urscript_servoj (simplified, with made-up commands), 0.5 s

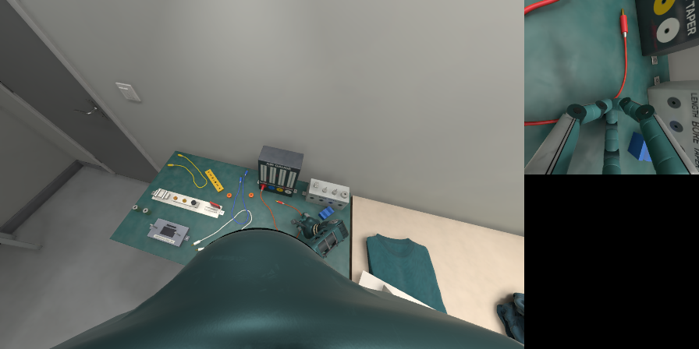R joints 58 14 60 28 -98 -16, 387 -237 820, 63 4 -77, 45 -84 32, 0, tips 0 -7 153, 7 4 154, -7 4 153. Torso joints 813. Base. Camera 100 -5 1695, 55 -4 -83, -7 -100 0
servoj([1.0095, 0.2503, 1.0482, 0.4963, -1.7172, -0.2763])
rq_move(255)
set_thumb([0.000, -0.007, 0.153])
set_index([0.007, 0.004, 0.154])
set_middle([-0.007, 0.004, 0.153])
set_torso([0.813])
set_base([0.000, 0.000, 0.0000])

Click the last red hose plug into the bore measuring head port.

servoj([1.0885, 0.1698, 1.1458, 0.4828, -1.7532, -0.3237])
set_thumb([0.000, 0.006, 0.147])
set_index([-0.010, -0.006, 0.145])
set_middle([0.007, -0.004, 0.145])
